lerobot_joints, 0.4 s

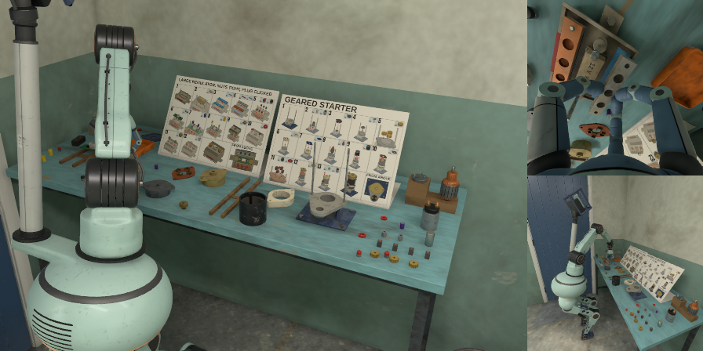R joints -40 31 89 -12 50 46, 412 349 56, 5 -1 -100, 100 1 5, 12, tips 0 -25 134, 5 6 133, -7 6 133. Torso joints 181. Base. Camera -867 -783 783, 81 38 -44, 43 -90 1
{"j1.pos": -40.2, "j2.pos": 31.0, "j3.pos": 89.0, "j4.pos": -11.7, "j5.pos": 50.5, "j6.pos": 46.1, "grip.pos": 9, "thumb_x.pos": 0.0, "thumb_y.pos": -25.1, "thumb_z.pos": 133.8, "index_x.pos": 5.4, "index_y.pos": 6.1, "index_z.pos": 133.2, "middle_x.pos": -6.6, "middle_y.pos": 6.3, "middle_z.pos": 132.6, "t1.pos": 180.8, "forward.pos": 0.0, "left.pos": 0.0, "turn_left.pos": 0.0}

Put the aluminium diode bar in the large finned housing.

{"j1.pos": -39.0, "j2.pos": 32.9, "j3.pos": 87.4, "j4.pos": -8.1, "j5.pos": 51.3, "j6.pos": 42.8, "grip.pos": 0, "thumb_x.pos": 0.0, "thumb_y.pos": -16.0, "thumb_z.pos": 129.5, "index_x.pos": -1.6, "index_y.pos": -0.9, "index_z.pos": 127.1, "middle_x.pos": -0.2, "middle_y.pos": 0.4, "middle_z.pos": 126.7, "t1.pos": 180.8, "forward.pos": 0.0, "left.pos": 0.0, "turn_left.pos": 0.0}
